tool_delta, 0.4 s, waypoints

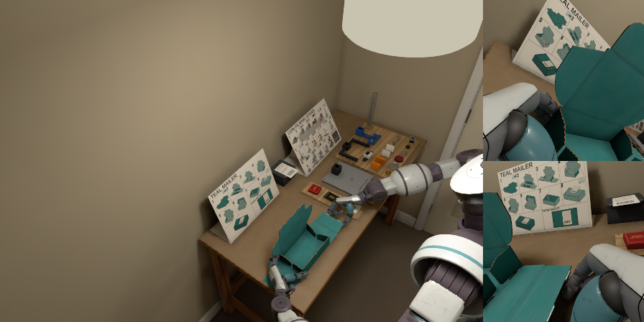R 361 1483 1163, -43 71 -56, -79 0 61, 31, tips 21 23 153, 22 93 155, 8 55 93. L 111 1464 915, 64 33 69, 73 1 -68, 119, tips 21 16 151, 30 -133 150, 6 -133 153. Base. Camera 1493, -5 66 75, 100 8 0

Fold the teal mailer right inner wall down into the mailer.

R523502504506493484501t500500501i500500500m500500500 L498500504500489499495t500488502i499506501m501510501
